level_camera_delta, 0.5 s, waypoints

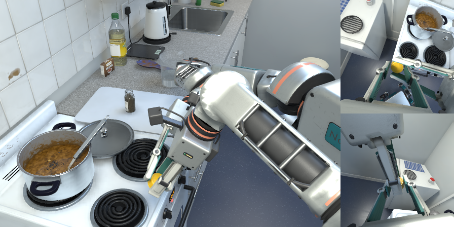R -23 521 504, -40 39 -83, -87 -46 20, 38. L -22 521 498, -43 89 14, 24 -3 97, 47. Camera 807, 0 57 82, 100 0 0

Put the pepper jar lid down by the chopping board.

R500500500500500500491 L507487497500500500511
